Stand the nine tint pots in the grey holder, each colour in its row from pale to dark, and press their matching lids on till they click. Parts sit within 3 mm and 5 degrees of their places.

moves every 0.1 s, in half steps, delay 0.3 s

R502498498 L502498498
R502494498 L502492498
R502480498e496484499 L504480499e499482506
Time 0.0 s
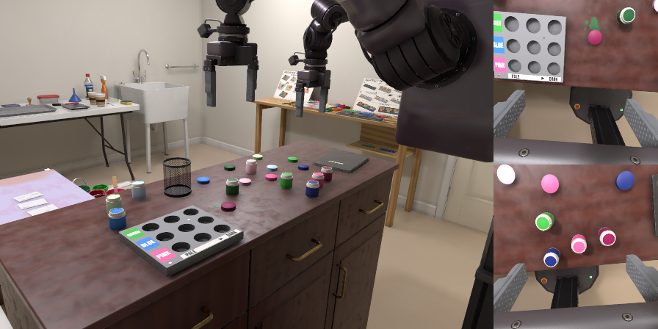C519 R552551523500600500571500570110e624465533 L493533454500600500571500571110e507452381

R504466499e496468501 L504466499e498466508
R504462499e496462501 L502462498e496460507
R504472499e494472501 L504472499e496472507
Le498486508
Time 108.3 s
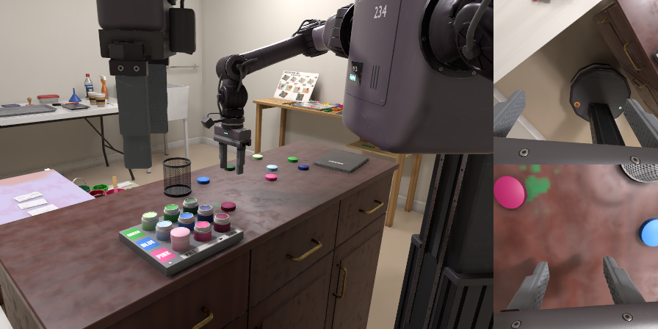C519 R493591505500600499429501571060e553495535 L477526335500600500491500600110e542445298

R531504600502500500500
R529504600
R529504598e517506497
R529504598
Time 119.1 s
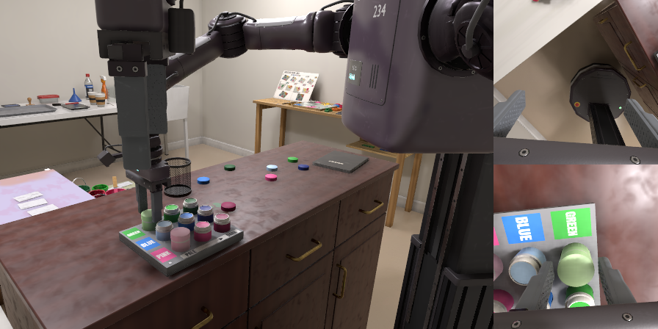C519 R448596436500600500429500571049e491496488 L477526335500600500491500600110e542444298

R504484501
R504468501
R502464502
R502468502
R504482501
R502494500
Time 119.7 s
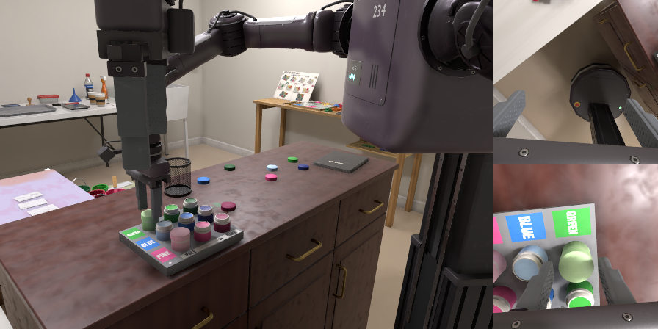C519 R448594435500600500429500571049e491495489 L476526335500600500491500600110e542444298

hold
hold
B499500499
B492502489
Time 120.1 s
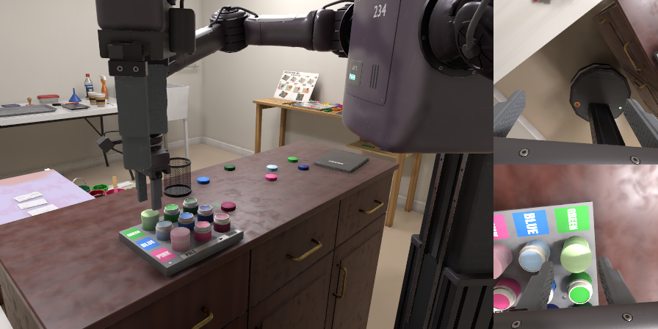C519 R448589436500600500429500571049e492493489 L477526335500600500491500600110e542444298

B480507472
B469511456
B465513450
B467511454
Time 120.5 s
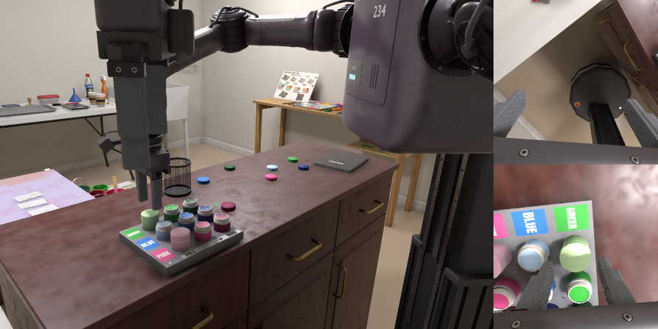C519 R449589436500600500430500571049e494493490 L476526335500600500492500600110e542444299

B475508466
B489504484
hold
hold
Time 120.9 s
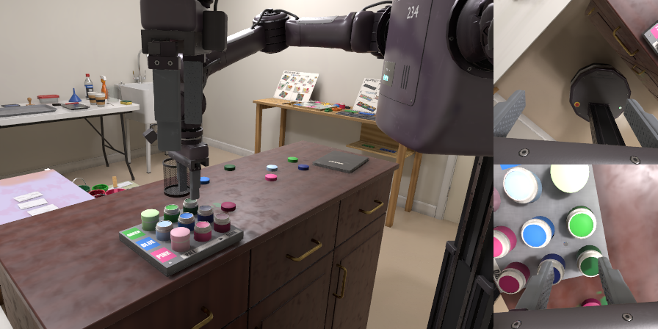C519 R471588452500600500441500581049e521493498 L484525348499600500507500600110e542444301

hold
hold
hold
hold
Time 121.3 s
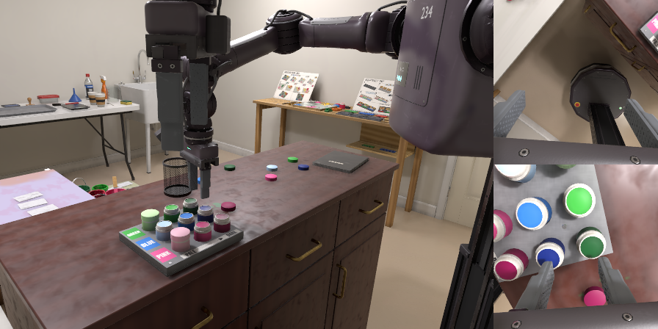C519 R473589454501600500443500582049e526493498 L483526349501600500509500600110e541444302

hold
hold
hold
R521500527500500500511
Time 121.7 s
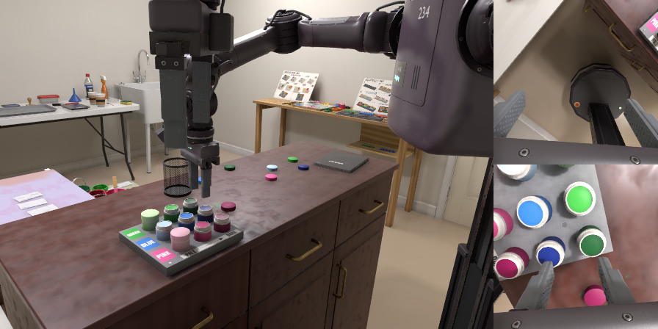C519 R475588454500600500443500582049e527493499 L485525349500600500509500600110e542444301

R546500552
R563502572
R569504583
R568506587
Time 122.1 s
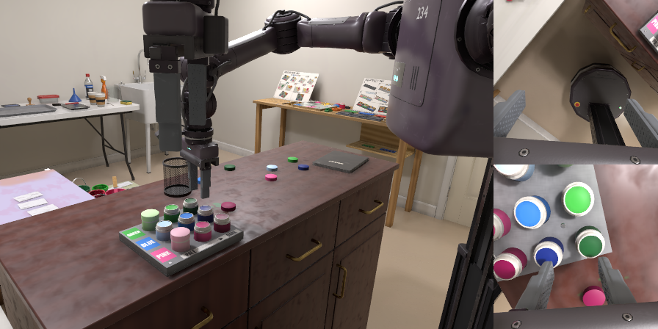C519 R475589456500600501443500582049e528493501 L483526349501600500509500600110e542444302

R566506587e573494560
R568506585e579492555
R568504585
R570504586
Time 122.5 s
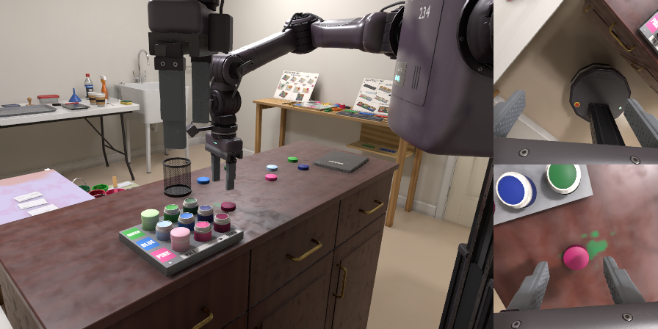C519 R490590473500600500443500582060e543493516 L484525350500600500509500600110e542444302

R572506586
R570506586
R568504585
R569504583
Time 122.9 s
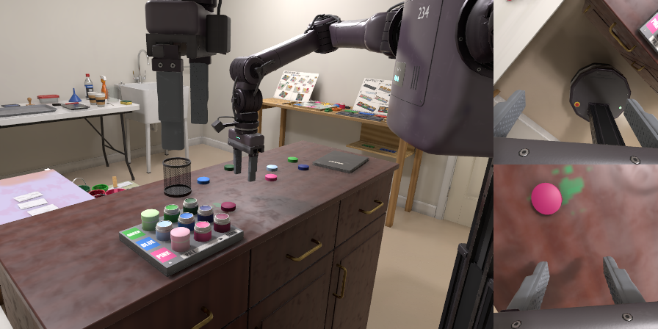C519 R504591493500600500443500582060e563492528 L484526350500600500509500600110e542445302

R569504583
R568504585
R568504585
R569504583
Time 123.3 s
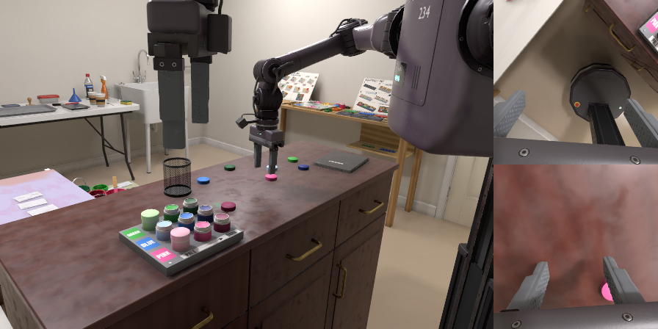C519 R520593512500600500443500582060e584494533 L484526350500600500509500600110e541444302

R569504583e560508488
R566504585e551510488
R567504583
R567504581
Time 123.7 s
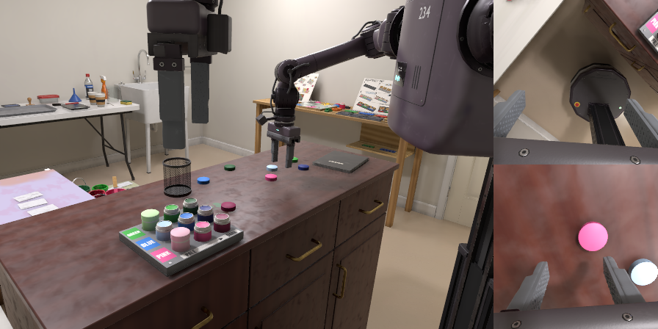C519 R535594532500600500443500582060e602495532 L484525350500600500509500600110e541444302

R562506576
R549514559
R535520540
R518514520
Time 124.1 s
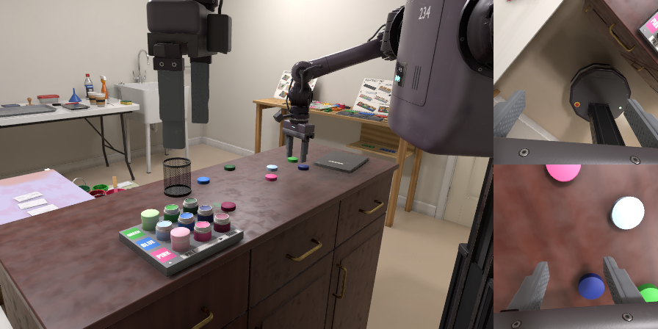C519 R549596551500600500443500582060e613496529 L484525350500600500509500600110e541445302

hold
hold
hold
R502498498
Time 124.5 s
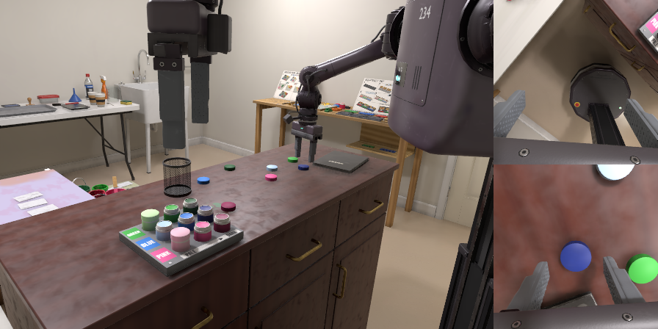C519 R557599561500600500443500582060e614495529 L484525350500600500509500600110e541445302

hold
R502508498
R503522496
R505530497e485508505
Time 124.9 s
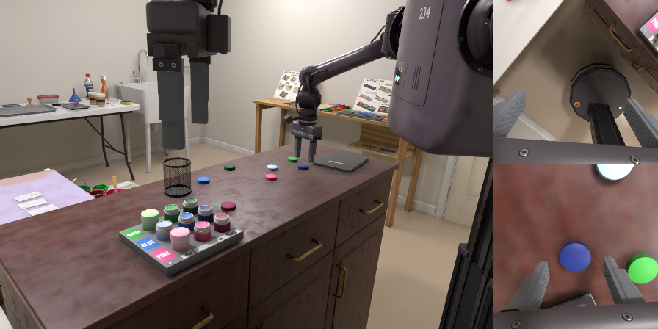C519 R557599561500600500443500582060e614495528 L484526350500600500509500600110e541445302

R502528498
R500520498
R503510496
R503504496500500500460
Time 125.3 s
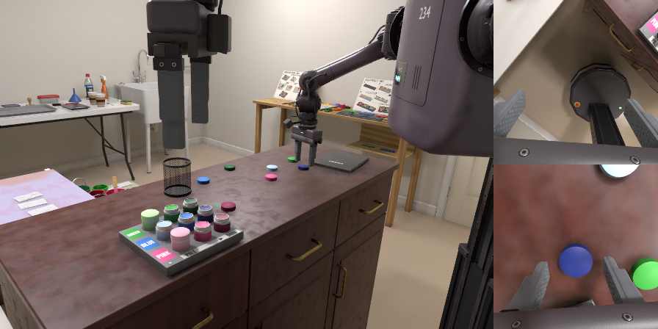C519 R558604561501600500443500582060e613496529 L484526350500600500509500600110e541445302

R503502496500500500460
R500500498500500500460
R500498498
hold
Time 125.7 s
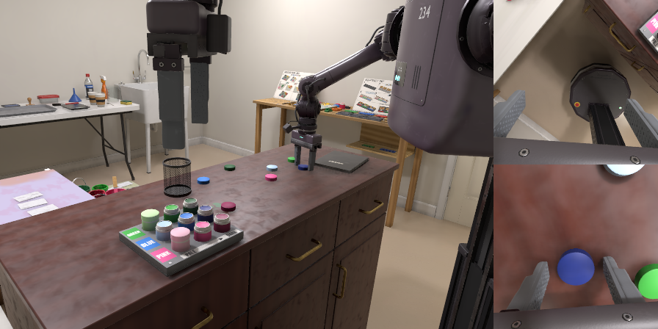C519 R557607561500600500443500582060e611496530 L484526350500600500509500600110e541445302

hold
hold
hold
R502498498500500500460
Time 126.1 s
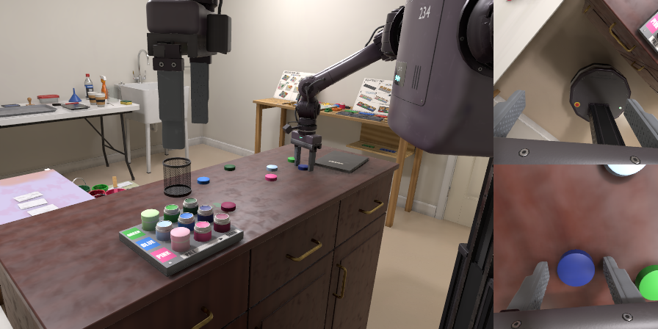C519 R557608561500600500443501582060e610496530 L484526350500600500509500600110e541445302

R502498498500500500490
R500498498502500500490
R500498498502500502490
hold
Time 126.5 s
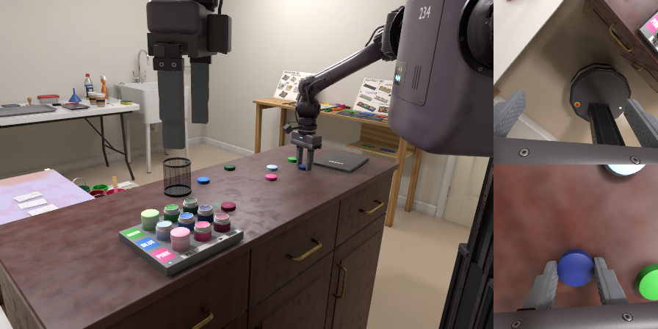C519 R557608561501600500443501582039e610496530 L484526350500600500509500600110e541445302

R502498498500500500500
R502494498
R499468494
R493446482
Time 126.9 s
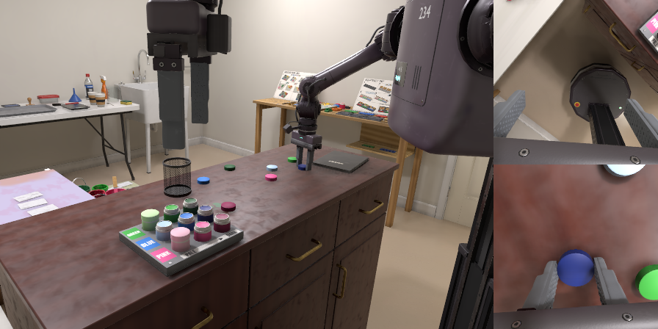C519 R557608561500600500443500582039e611496530 L484526350500600500509500600110e541445302

R476450458500504500500
R458468434500508500500
R445480419500510500500e476508507
R439488410498510500500e465506511
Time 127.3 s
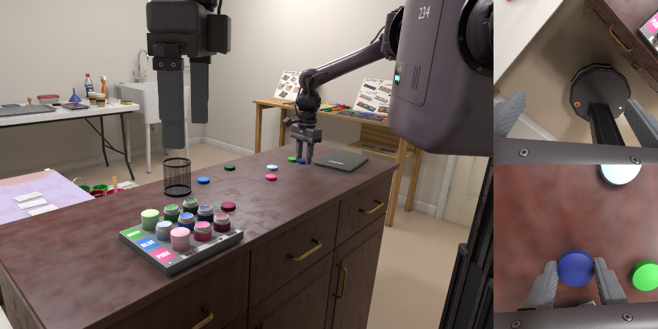C519 R556600558500600500444499583039e614496529 L484526350500600500509500600110e541445302

R439488408498508500500e454500513
R441488408500508500500
R439488408500510500500
R442488406498510500500
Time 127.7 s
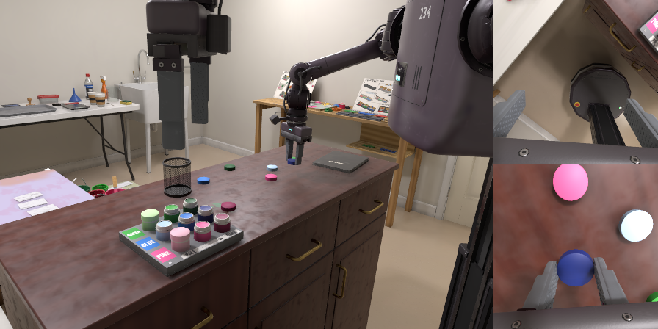C519 R543596540500600500450500587039e611496530 L484526350500600500509500600110e541445302

R440488406498510500500
R439488408500510500500
R439488408500508502500
R441488408500508502500e402486492
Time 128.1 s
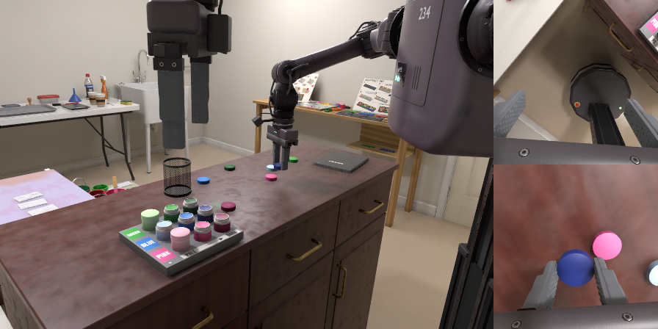C519 R529594520501600500456500590039e598495532 L484526350500600500509500600110e541445302

R441488408500510500500e395486485
R439488408498510500500e397488473
R441488408498510500500e401492467
R439486408500510500500e399492457
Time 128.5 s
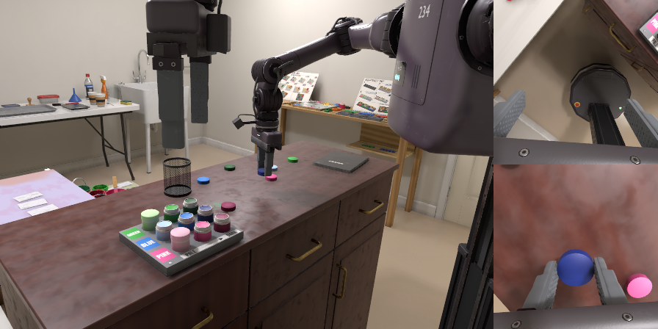C519 R515592500500600500463500593039e578493532 L484525350500600500509500600110e541444302

R441488408500508500500
R441488408500508502500
R441488410500510502500
R441488410500510500500
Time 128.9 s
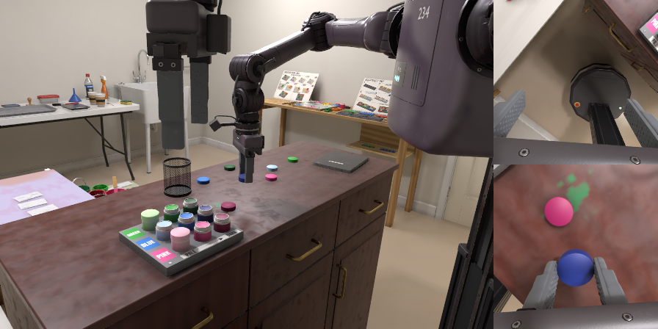C519 R503590482501600500469500595039e555491525 L484526350500600500509500600110e542444302

R442490413500508500500e425498427
R447492418500508502500e436486426
R458502434500510502500e450488435
R471512453500508500500e463502443
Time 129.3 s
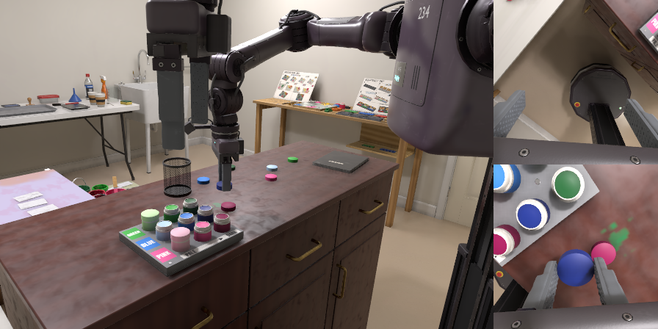C519 R488587459501600500477500597039e537492511 L484526350500600500509500600110e542444302

R486510477498504500500
R497502495498502502500
R502498502
hold
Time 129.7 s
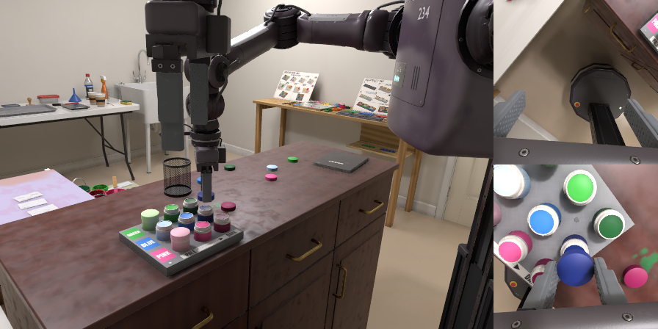C519 R479589446501600500483500598039e525490497 L484526349500600500509500600110e542445302

hold
hold
R504516503
R505532505
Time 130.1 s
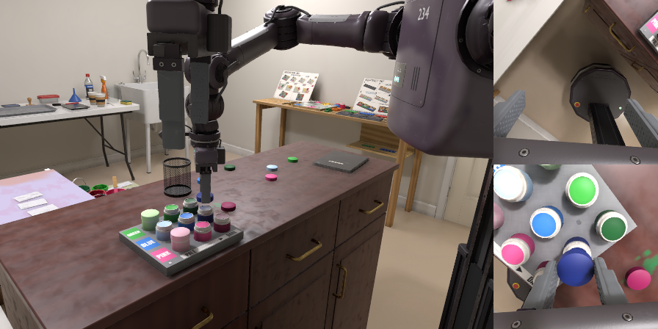C519 R479589446500600499483501599039e525490496 L484525350500600500509500600110e542445302

R504530503
R502520500
R502518500
R502516500
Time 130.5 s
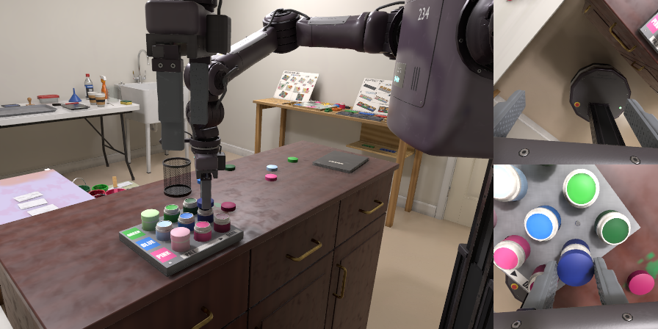C519 R479593446501600500483501599039e525492496 L484526349500600500509500600110e542445302

R504512501
R504514503
hold
R504510503
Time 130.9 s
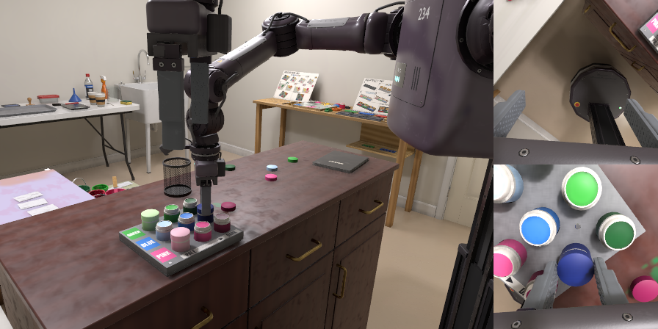C519 R479596446500600500483500599039e524495495 L484525349500600500509500600110e542445302

R504496503
R504482503
R502480500
hold
